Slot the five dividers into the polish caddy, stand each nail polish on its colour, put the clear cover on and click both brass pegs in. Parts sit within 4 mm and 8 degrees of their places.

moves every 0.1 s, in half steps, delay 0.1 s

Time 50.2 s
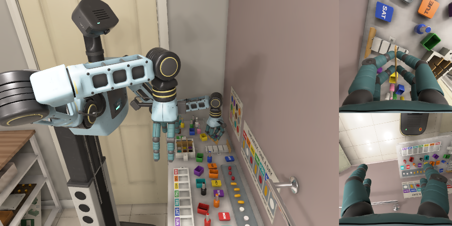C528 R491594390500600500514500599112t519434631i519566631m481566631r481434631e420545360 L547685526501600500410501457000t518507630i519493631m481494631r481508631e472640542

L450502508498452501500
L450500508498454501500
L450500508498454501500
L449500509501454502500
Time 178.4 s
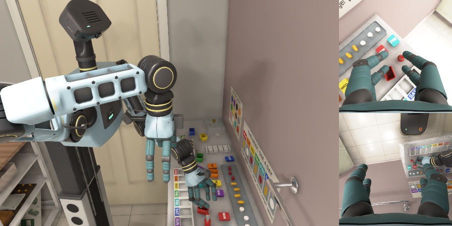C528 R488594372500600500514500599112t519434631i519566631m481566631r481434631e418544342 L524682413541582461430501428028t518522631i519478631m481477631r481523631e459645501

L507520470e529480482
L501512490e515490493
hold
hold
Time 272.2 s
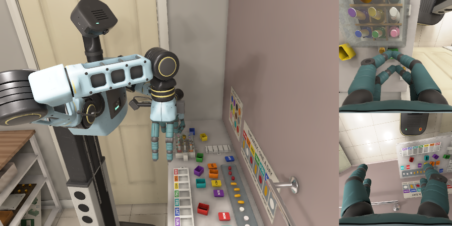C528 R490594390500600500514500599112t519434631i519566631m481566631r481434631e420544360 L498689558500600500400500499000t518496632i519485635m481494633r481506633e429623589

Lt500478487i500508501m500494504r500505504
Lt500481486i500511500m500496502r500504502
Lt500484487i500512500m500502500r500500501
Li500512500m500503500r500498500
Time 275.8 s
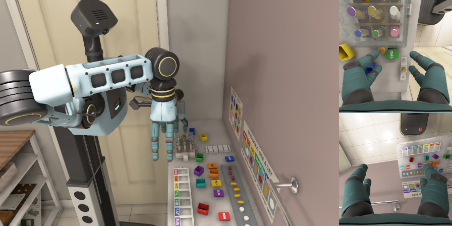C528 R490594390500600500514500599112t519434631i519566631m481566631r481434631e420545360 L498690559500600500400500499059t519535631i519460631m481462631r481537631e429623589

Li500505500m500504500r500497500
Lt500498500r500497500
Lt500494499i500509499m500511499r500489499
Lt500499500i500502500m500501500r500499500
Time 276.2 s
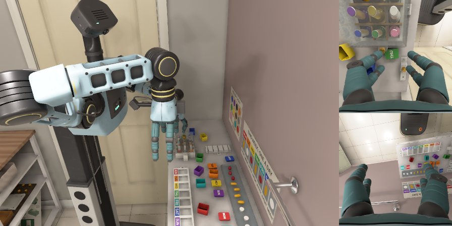C528 R490594390500600500514500599112t519434631i519566631m481566631r481434631e420544360 L498690559500600500400500499050t519532631i519466631m481467631r481532631e429623589

Lt500501500
hold
hold
hold
L498504501
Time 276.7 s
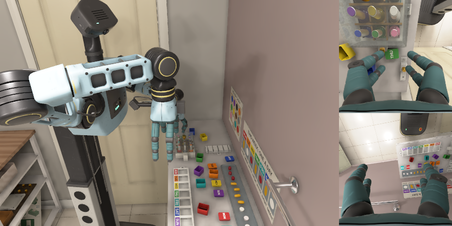C528 R490594390500600500514500599112t519434631i519566631m481566631r481434631e420545360 L498690559500600500400500499047t519532631i519469631m481468631r481531631e429623589

L498510501
L500516500
L500516500
L502512499
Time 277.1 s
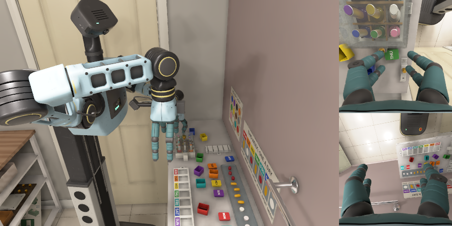C528 R490594390500600500514500599112t519434631i519566631m481566631r481434631e420544360 L498692559500600500400500499047t519532631i519469631m481468631r481531631e429624588

hold
L502508499i500498500
L502508499i500497501
L502506499
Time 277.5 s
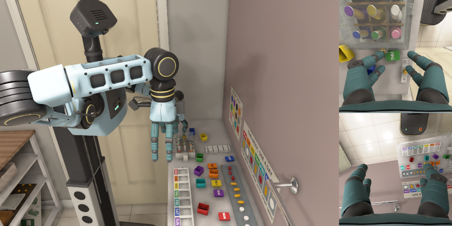C528 R490594390500600500514500599112t519434631i519566631m481566631r481434631e420544360 L499692558501600500400501499046t519532631i519470630m481468631r481531631e429624588

hold
Li500496501
Li500497501
Li500499501
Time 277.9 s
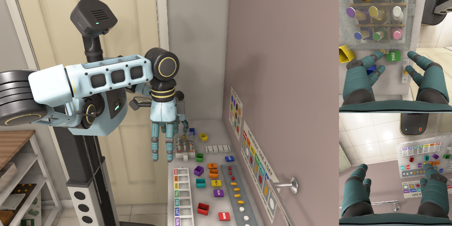C528 R490594390500600500514500599112t519434631i519566631m481566631r481434631e420544360 L499692558501600500400501499050t519532631i519466631m481468631r481531631e430625588

hold
Li500503501
Li500504500
Li500505500
Li500506500
Li500506500
Li500507500
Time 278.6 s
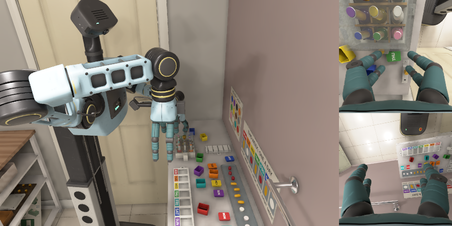C528 R490594390500600500514500599112t519434631i519566631m481566631r481434631e420544360 L500692558501600500400501499052t519532631i519464632m481468631r481531631e430625588

Li500508500
hold
Li500509499
L492504503i500509499
L489504502i500510499
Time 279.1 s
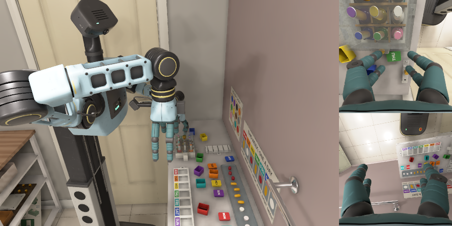C528 R490594390500600500514500599112t519434631i519566631m481566631r481434631e420545360 L500692558501600500400501499051t519532631i519465632m481468631r481531631e430625588

hold
L488504503
L489506502i500509499
hold
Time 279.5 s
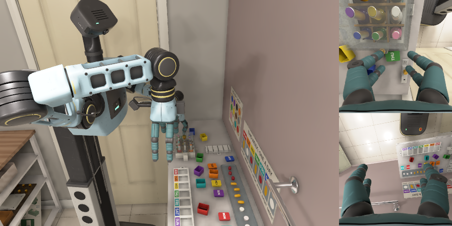C528 R490594390500600500514500599112t519434631i519566631m481566631r481434631e420545360 L498692558502600500400502499044t519532631i519472630m481468631r481531631e429624588

hold
Li500500501
Li500497501
Li500495502
L498498501i500494502
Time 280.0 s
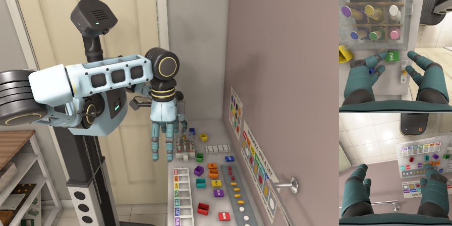C528 R490594390500600500514500599112t519434631i519566631m481566631r481434631e420544360 L498693558501600500400501499040t519532631i519476630m481468631r481531631e429624588

L504492502i500493502
L515488502i500492501
L530484502i500491501
L539484502
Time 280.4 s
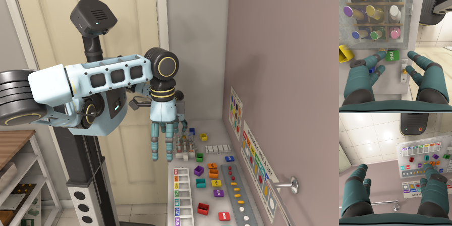C528 R490594390500600500514500599112t519434631i519566631m481566631r481434631e420544360 L499692558501600500400501499044t519532631i519472631m481468631r481531631e430624588

L540488503i500498500
L532494501i500501500
L517498501
L507498500
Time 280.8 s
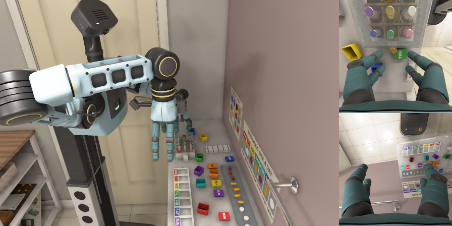C528 R490594390500600500514500599112t519434631i519566631m481566631r481434631e420545360 L506690559500600500400500499049t519532631i519466632m481468631r481531631e435626587

hold
hold
hold
Lt500502501i500499500m500498501r500502501
Lt500510502i500491501m500490502r500511502
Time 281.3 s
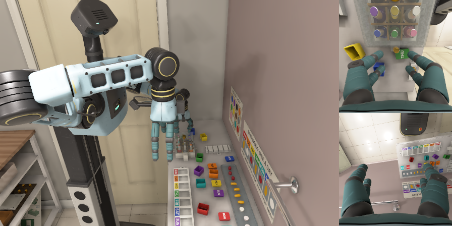C528 R490594390500600500514500599112t519434631i519566631m481566631r481434631e420545360 L507690559500600500400500499049t519532631i519467632m481468631r481531631e436626587

Lt500521502i500478502m500478502r500522502
Lt500528500i500475501m500474500r500529500
Li500474498m500474498r500525498
Lt500514497
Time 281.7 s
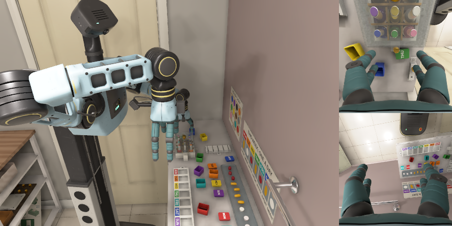C528 R490594390500600500514500599112t519434631i519566631m481566631r481434631e420545360 L507690558500600500400500499094t518557633i519447634m481447633r481554633e436626587

Lt500506498m500491498r500508498
hold
hold
Lt500487500i500512500m500511500r500488500
Li500512500m500512500r500488500
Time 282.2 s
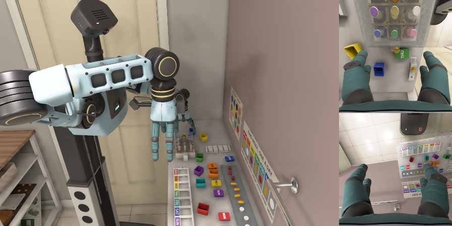C528 R490594390500600500514500599112t519434631i519566631m481566631r481434631e420545360 L507690558500600500400500499112t518566631i519434631m481434631r481566631e436626587

L497500499t500488500i500511500m500511500r500489500
Lt500489499i500510499m500510499r500490499
Lt500488500i500511500m500510500r500489500
Lt500488500i500511500m500511500r500489500
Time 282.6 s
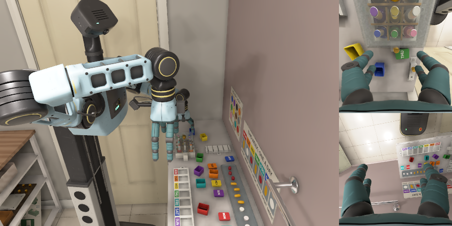C528 R490594390500600500514500599112t519434631i519566631m481566631r481434631e420545360 L507690558500600500400500499087t518550631i519447631m481447631r481552631e436626587

Lt500487500i500511500m500511500r500488500
Lt500488500i500511500m500511500r500489500
Lt500488500i500511500m500511500r500489500
Lt500488500i500511500m500511500r500488500
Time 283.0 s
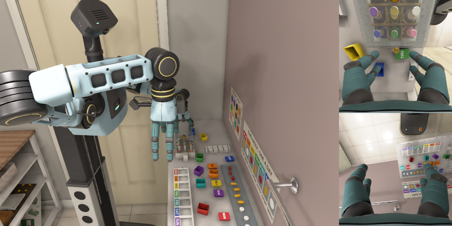C528 R490594390500600500514500599112t519434631i519566631m481566631r481434631e420545360 L507690558500600500400500499054t519532631i519462631m481461631r481538631e436626587

Lt500493500i500512500m500512500r500488500
Lt500495500i500512500m500512500r500488500
Lt500497499i500505499m500505499r500495499
Lt500488497i500514496m500514496r500486496
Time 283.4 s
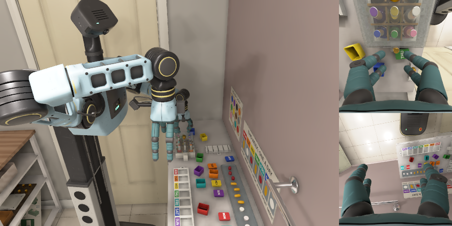C528 R490594390500600500514500599112t519434631i519566631m481566631r481434631e420545360 L507690558500600500400500499034t519523631i519473632m481473632r481526632e436626587

Lt500497500i500506499m500506499r500495499
Lt500493498i500515496m500515496r500485496
Lt500505502i500497502m500498502r500503502
hold
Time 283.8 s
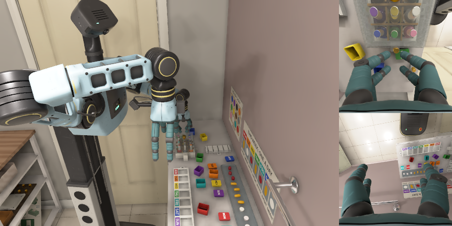C528 R490594390500600500514500599112t519434631i519566631m481566631r481434631e420545360 L507690558500600500400500499017t519517630i519483629m481483629r481516629e436626587

Li500493502m500493502
L496500500r500504501
hold
hold
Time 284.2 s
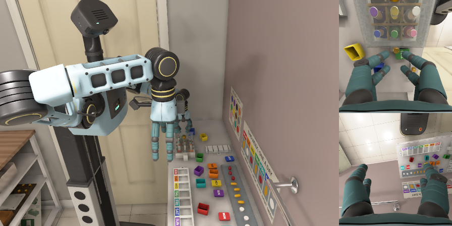C528 R490594390500600500514500599112t519434631i519566631m481566631r481434631e420545360 L507690558500600500400500499025t519521631i519480631m481480631r481520631e436626587

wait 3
L497500499
hold
L496502500
hold
hold
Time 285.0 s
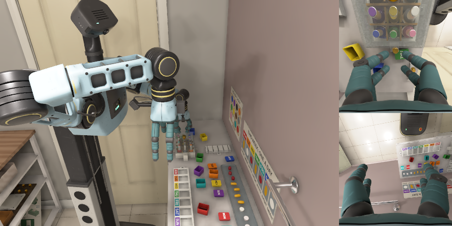C528 R490594390500600500514500599112t519434631i519566631m481566631r481434631e420545360 L506690558500600500400500499025t519521631i519479631m481479631r481521631e436626587

hold
L499504498t500499500i500501500m500501500r500499500
L499510498t500495498i500507498m500507498r500492497
L501516497t500497500i500503500m500503500r500497500
L502518499t500494498i500508497m500508497r500491497
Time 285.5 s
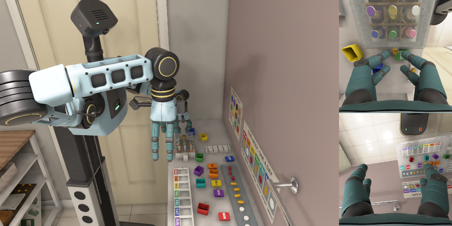C528 R490594390500600500514500599112t519434631i519566631m481566631r481434631e420545360 L506691558500600500400500499020t519518630i519482630m481482630r481517630e436626587

L502518499t500501501i500499501m500499501r500501501
L500516500t500501501m500499501r500502501
L503512501t500502501
hold
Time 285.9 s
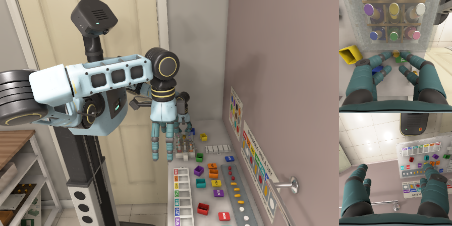C528 R490594390500600500514500599112t519434631i519566631m481566631r481434631e420545360 L506694558500600500400500499018t519518631i519483631m481483631r481516631e436627586

L506500501
L504498500
L504498500
hold
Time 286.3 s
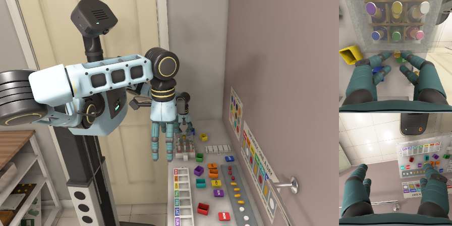C528 R490594390500600500514500599112t519434631i519566631m481566631r481434631e420545360 L508695558500600500400500499020t518518631i519482631m481482631r481517631e437628586

hold
hold
L497498499
L496496500
L493494500
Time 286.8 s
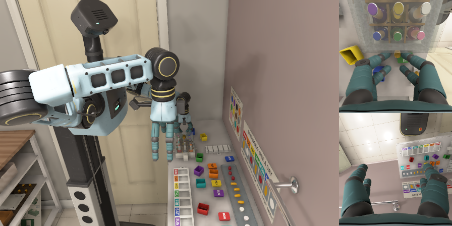C528 R490594390500600500514500599112t519434631i519566631m481566631r481434631e420545360 L508695558500600500400500499020t518518631i519482631m481482631r481517631e437628585

hold
L496496500
hold
hold
hold
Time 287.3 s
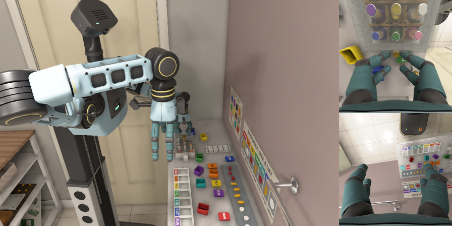C528 R490594390500600500514500599112t519434631i519566631m481566631r481434631e420545360 L507694558500600500400500499020t519518631i519482631m481482631r481517631e437628586

Lt500495500i500505500m500505500r500495500
L496500500
Lt500495500i500505500m500505500r500495500
Lt500501500i500505500m500505500r500495500
Lt500501500i500501500m500505500r500495500
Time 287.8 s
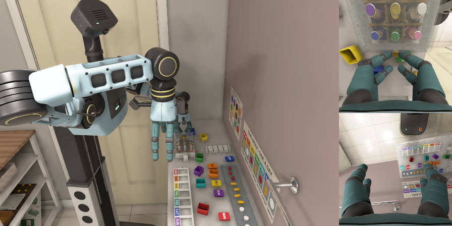C528 R490594390500600500514500599112t519434631i519566631m481566631r481434631e420545360 L507694558500600500400500499011t518514631i519486631m481488631r481512631e436628586

Lm500505500r500495500
Li500499500m500505500r500495500
Lm500505500r500495500
Lt500497498i500505498m500503498r500497498
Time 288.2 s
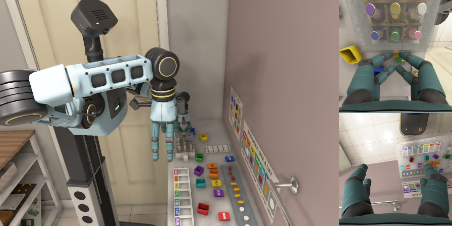C528 R490594390500600500514500599112t519434631i519566631m481566631r481434631e420545360 L507694558500600500400500499012t518515631i519486631m481493631r481507631e436628586

Lt500493498i500511496m500508496r500492496
hold
L498498501m500507497
hold
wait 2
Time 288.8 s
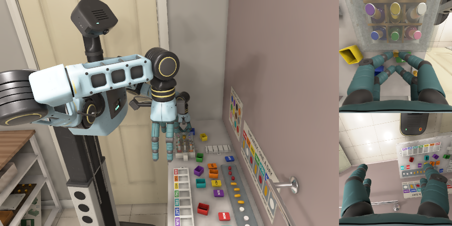C528 R490594390500600500514500599112t519434631i519566631m481566631r481434631e420545360 L507694558500600500400500499009t518513631i519488631m481494630r481506631e436627586

L498498501
hold
hold
L498502501t500489496i500516493m500514493r500486493
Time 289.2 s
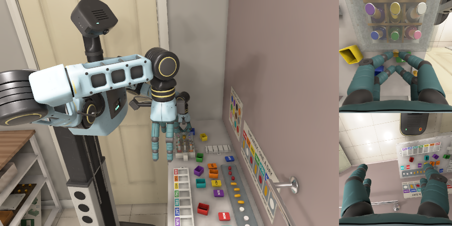C528 R490594390500600500514500599112t519434631i519566631m481566631r481434631e420545360 L507694558500600500400500499009t519513631i519488631m481494630r481506631e436627586

L498504501t500482491i500526486m500524485r500476485
L498504501t500479489i500532481m500529480r500471480
hold
Li500532480
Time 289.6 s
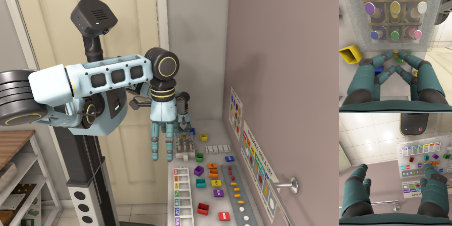C528 R490594390500600500514500599112t519434631i519566631m481566631r481434631e420545360 L507694558500600500400500499007t518512630i519489631m481495630r481505630e436628586

hold
hold
L497508499
L497512499
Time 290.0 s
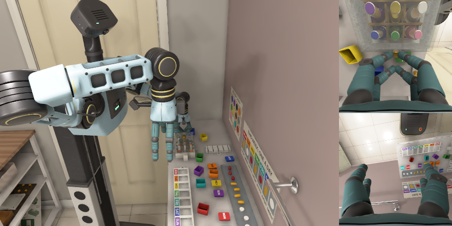C528 R490594390500600500514500599112t519434631i519566631m481566631r481434631e420545360 L507694558500600500400500499007t518511630i519489631m481495630r481505630e436628586

hold
hold
hold
hold
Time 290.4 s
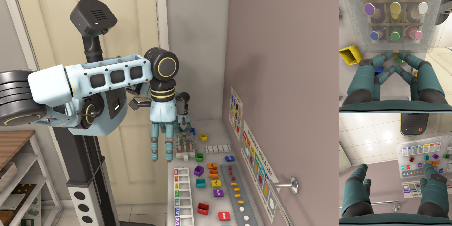C528 R490594390500600500514500599112t519434631i519566631m481566631r481434631e420544360 L507695558501600500400501499006t518511630i519489631m481495630r481505630e436628586

L498514501
L497520502
L497526502
L497528502
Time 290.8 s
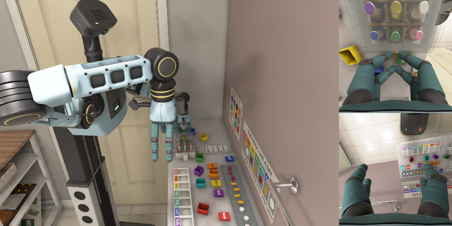C528 R490594390500600500514500599112t519434631i519566631m481566631r481434631e420544360 L507695558501600500400501499006t518511630i519489631m481495630r481505630e437628586

hold
L497526502
hold
hold
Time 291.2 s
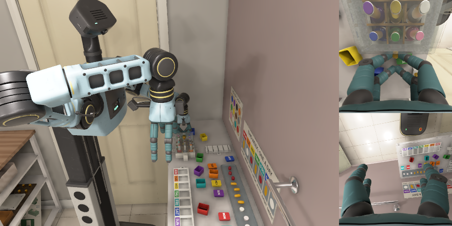C528 R489594389500600500514500599112t519434631i519566631m481566631r481434631e420544360 L507696558501600499400501499006t518511629i519489630m481495630r481505630e436628585

hold
L497520502
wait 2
L497514502t500490496i500517492m500515492r500485492
L497508502t500499500i500499500m500501500r500501500
L497502502t500502500i500498500m500498500r500502500
L498496501t500504500i500497500m500496500r500504500
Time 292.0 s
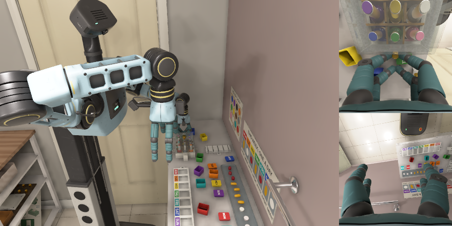C528 R490594390500600500514500599112t519434631i519566631m481566631r481434631e420545360 L507697558501600499400501499009t518512629i519486631m481494630r481507631e436628585

L498488501
L498484501
L497482499m500494500r500506500
L497484499t500500501i500499500m500493500r500507500
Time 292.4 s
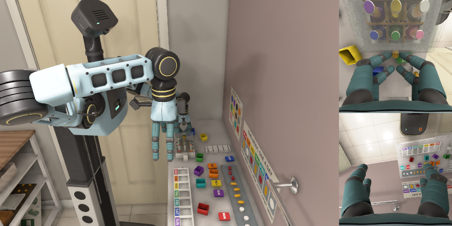C528 R490594390500600500514500599112t519434631i519566631m481566631r481434631e420545360 L507695558500600500400500499015t518515629i519484631m481490630r481510630e436628586

Lt500501502m500494501
Lm500496501r500504501
hold
hold
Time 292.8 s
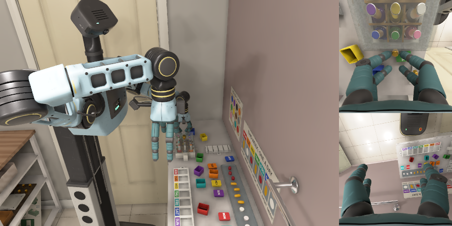C528 R490594390500600500514500599112t519434631i519566631m481566631r481434631e420545360 L507694558500600500400500499016t518516631i519484631m481484631r481516631e436627586

Lm500499500
hold
Lt500501500
hold
L499500498
hold
hold
L498500501
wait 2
Lt500495500i500504501m500505500r500494500
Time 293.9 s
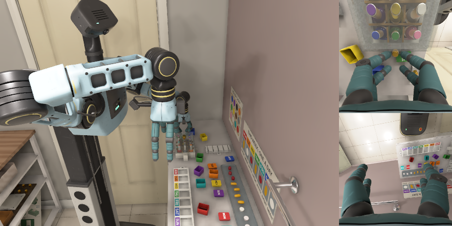C528 R490594390500600500514500599112t519434631i519566631m481566631r481434631e420545360 L507694558500600500400500499017t518517631i519484631m481483631r481517631e437627586

L500500500
Lt500495500i500504500m500505500r500494500
Lt500495500i500505500m500505500r500494500
Lt500499500i500501500m500505500r500494500
